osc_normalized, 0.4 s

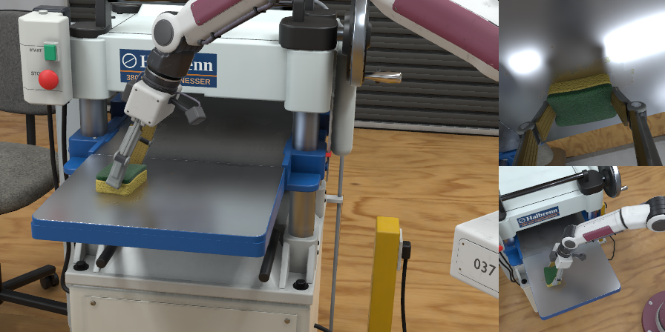R 322 -707 32, 23 -30 -93, 80 61 0, 81. Camera 999 540 560, -57 -74 -35, -80 60 2

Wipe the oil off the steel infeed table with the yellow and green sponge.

[0.110, 0.261, 0.001, 0.000, 0.000, 0.000, -0.11]
